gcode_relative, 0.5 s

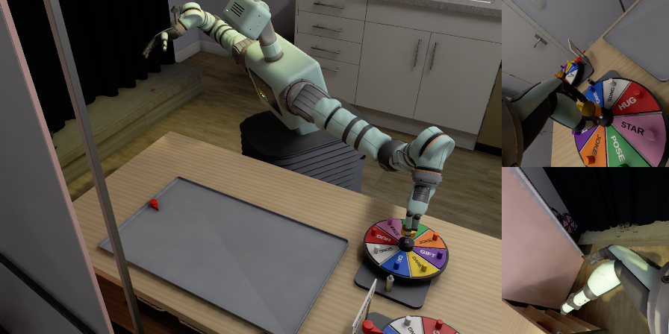R 470 -286 211, 61 68 -42, 58 -74 -34, 81, tips 13 -10 103, 18 89 104, 3 90 105. L 161 778 102, 1 0 -100, -71 -70 0, 16, tips 13 -20 104, 13 -59 105, 5 -37 53. Base. Camera 824 1358 881, -33 -74 -59, -91 42 -2

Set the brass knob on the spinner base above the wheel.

T2 G91 G1 X-2.0 Y0.4 Z-2.4 A0.0 B0.0 C0.0 S0.7
